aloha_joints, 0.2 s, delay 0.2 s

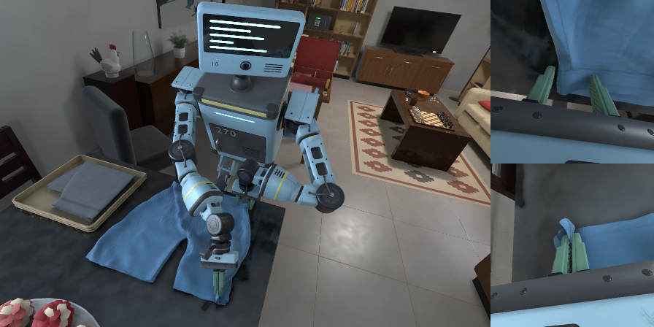R joints 94 -17 -90 39 -141 45 68, 666 165 805, 63 27 -73, 17 -96 -21, 3. L joints 82 37 -87 135 -116 95 97, 273 116 795, -10 -1 -99, 1 -100 1, 51. Torso joints 412. Base. Camera 1035 297 1610, -77 -20 -60, -32 94 10
[1.425, 0.638, -1.517, 2.349, -2.031, 1.661, 1.689, 0.46, 1.646, -0.292, -1.567, 0.672, -2.463, 0.778, 1.195, 0.03, 0.412, 0.000, 0.000, 0.000]

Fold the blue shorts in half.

[1.424, 0.621, -1.523, 2.339, -2.036, 1.672, 1.698, 0.37, 1.646, -0.295, -1.567, 0.664, -2.460, 0.778, 1.190, 0.02, 0.412, 0.000, 0.000, 0.000]
